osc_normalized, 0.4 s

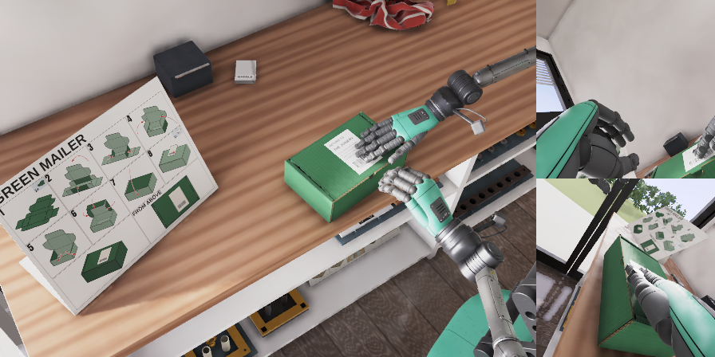R 506 45 890, 13 22 -97, 46 85 26, 30, tips 55 104 75, 27 143 97, 4 154 102, -18 145 98, -39 123 85. L 430 213 1019, 89 -11 -43, -43 8 -90, 16, tips 15 -31 125, 21 -62 125, 4 -62 125, -12 -63 121, -27 -65 109. Base. Camera 161 910 1924, 41 -47 -78, -76 -64 -1

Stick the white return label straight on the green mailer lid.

[-0.154, -0.324, 0.347, 0.008, -0.006, -0.087, 0.43, 0.000, 0.000, 0.000, 0.000, 0.002, -0.005, 0.000, 0.010, -0.012, 0.000, 0.004, -0.007, 0.000, 0.000, 0.000, 0.000, 0.000, 0.000, 0.000, 0.000, 0.000, 0.16, 0.000, 0.052, 0.000, 0.000, -0.052, 0.000, 0.000, -0.051, 0.000, 0.000, -0.054, 0.000, 0.000, -0.046, 0.000, 0.000, 0.000, 0.000]
